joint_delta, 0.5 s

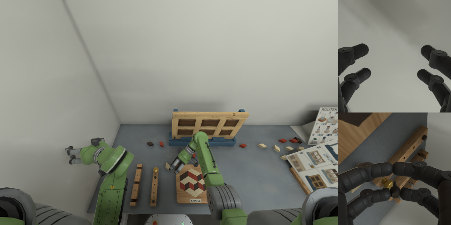R joints -3 -15 61 39 100 -144 -85, 366 -22 84, -46 62 -64, -68 23 70, 0, tips 18 -8 130, 18 5 130, -18 14 130, -18 -13 130. L joints -13 -50 58 123 -24 -119 -31, 358 365 370, 39 83 -40, -70 55 45, 66, tips 19 41 146, 18 -41 147, -18 -41 146, -18 41 146. Torso joints 841. Base. Head 0 45. Camera 113 0 831, 71 0 -71, 0 -100 0

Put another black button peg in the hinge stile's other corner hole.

R691642438266667461637500t500502499i500497499m500497499r500502499 L499500500501500498501499t500500500i500500500m500500500r500500500 B500500500
